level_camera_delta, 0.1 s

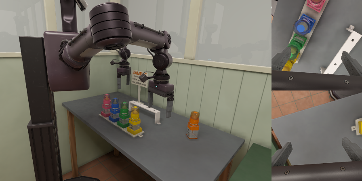R 110 266 649, 0 100 0, -54 0 84, 110. L -70 266 1058, 0 100 0, 42 0 91, 110. Base. Camera 518, 1 27 96, 100 -4 0

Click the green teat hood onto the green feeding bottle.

done
